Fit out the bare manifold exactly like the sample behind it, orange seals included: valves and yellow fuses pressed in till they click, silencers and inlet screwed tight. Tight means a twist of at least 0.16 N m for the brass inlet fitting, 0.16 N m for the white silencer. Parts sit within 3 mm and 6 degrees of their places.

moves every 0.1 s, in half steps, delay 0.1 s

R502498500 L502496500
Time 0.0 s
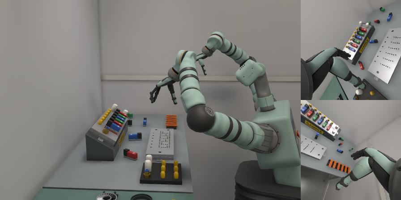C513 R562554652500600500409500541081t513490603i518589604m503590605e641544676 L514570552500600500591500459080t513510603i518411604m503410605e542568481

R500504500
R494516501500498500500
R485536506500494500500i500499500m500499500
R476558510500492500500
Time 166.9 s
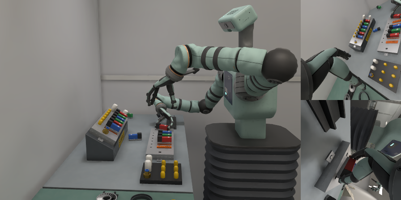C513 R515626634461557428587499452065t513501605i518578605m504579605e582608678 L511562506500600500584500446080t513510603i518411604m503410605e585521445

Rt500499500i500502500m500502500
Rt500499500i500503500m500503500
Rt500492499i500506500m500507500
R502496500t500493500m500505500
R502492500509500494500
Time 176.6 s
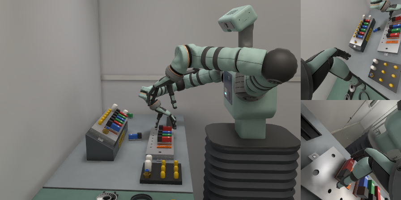C513 R518620622499600498600501494081t512492604i517587605m503587606e542571676 L510562506500600500584500446080t513510603i518411604m503410605e586521445

R496464511502524500500m500499500
R495464514501526498500
R496468511501522498500
R498476509500516498500
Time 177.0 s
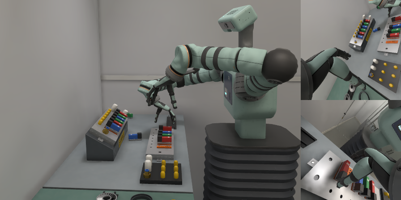C513 R517614624499600499598501479080t512493604i517586605m503586605e542567679 L511562506500600500584500446080t513510603i518411604m503410605e586521445

R499484504500518500500
R500492502500552500500
R502496501500590500500e549524544
R503498503500606500500
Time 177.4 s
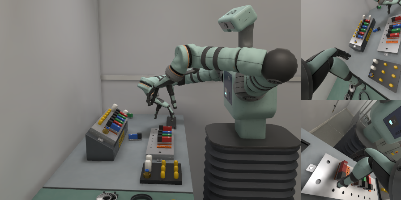C513 R517610624500600500590500456080t512493604i517586605m503586605e545565683 L510562506500600500584500446080t513510603i518411604m503410605e586521445

R503498505498608500500
R503498503498608500500
R502498501498610500500
R502498500498610500500
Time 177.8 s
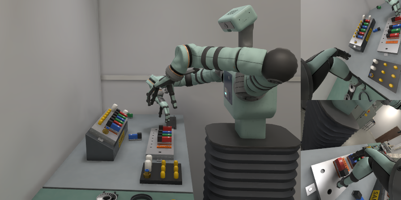C513 R517610625500600501520501402080t512493604i517586605m503586605e564568698 L511562506500600500584500446080t513510603i518411604m503410605e586521445

R502498500498610500500e559488533
R502498500498610500500
R504498499500608502500
R503498497500608502500e503520497
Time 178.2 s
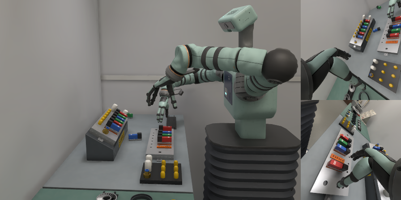C513 R517610625501600501449501414080t512493604i517586605m503586605e572565702 L511562506500600500584500446080t513510603i518411604m503410605e585521445

R502496500499602502500
R494496510499568504500
R487498522499530504500
R479502540500518500500
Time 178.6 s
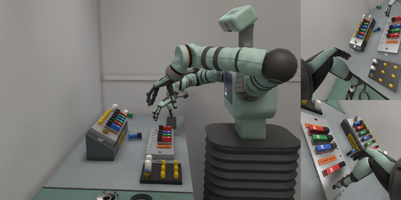C513 R516610626500600500406500466080t512493604i517586605m503586605e571569701 L510562506500600500584500446080t513510603i518411604m503410605e585521445

R471506558500520500500
R460508573500524502500
R454508583502528501500
R451508588502530500500
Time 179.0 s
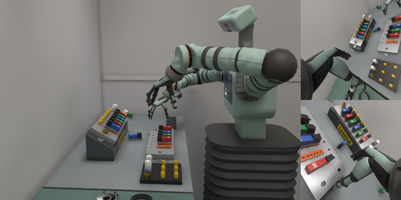C513 R508612640500600499401500484080t512493604i517586605m503586605e576566704 L511562506500600500584500446080t513510603i518411604m503410605e585521445

R449508588500530500500
R449508588500530502500
R449508588500530502500
R451508588502530501500
